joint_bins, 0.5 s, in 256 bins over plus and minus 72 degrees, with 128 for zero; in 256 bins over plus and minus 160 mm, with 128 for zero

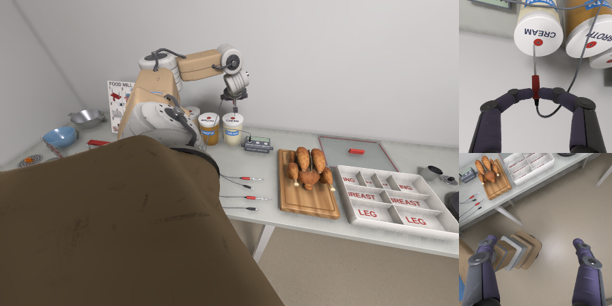R joints 19 115 19 142 -53 35 -129, 285 -292 412, 36 38 -85, 48 -86 -18, 126, tips 0 -74 146, 0 74 147. L joints 51 88 -47 92 -72 -46 65, 353 749 272, 29 69 -66, -94 35 -5, 6, tips 0 12 130, 0 -11 131. Torso joints 653. Base. Head 67 45. Camera 45 77 646, 28 65 -70, 92 -39 0

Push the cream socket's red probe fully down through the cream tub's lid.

128 128 128 128 128 128 128 255 128 128 128 128 128 128 126 127 127 122 134 128 119 0 128 133 133 128 121 136 128 128 128 128 128 128
